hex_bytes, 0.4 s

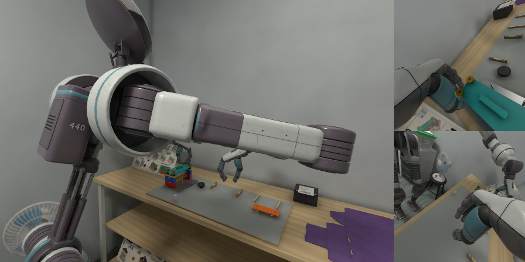R 182 374 970, 0 100 0, -94 0 35, 31, tips 21 32 153, 34 83 155, 9 84 154. L -77 410 1343, -1 100 0, -87 -1 -49, 31, tips 22 -32 153, 33 -83 155, 9 -83 154. Camera 550, 1 14 99, 100 -4 0

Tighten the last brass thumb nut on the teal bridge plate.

800800800800800800BCF80080080080080080080080080076A73D7FF7F780C729D5B800800800800800800800800800
